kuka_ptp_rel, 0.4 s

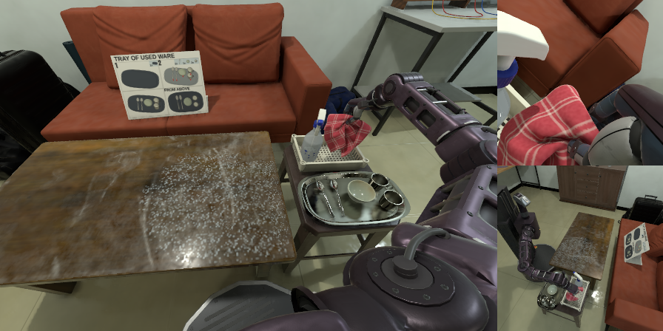R joints 52 81 -45 68 83 -57 -1, 476 -578 176, 0 0 -100, 97 -26 0, 0, tips 15 42 100, 16 55 106, 2 49 106, -10 45 102, -24 46 92. Torso joints 304. Base. Head -24 49. Camera 122 -35 573, 60 -27 -75, -41 -91 0

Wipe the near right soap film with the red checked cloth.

; hold
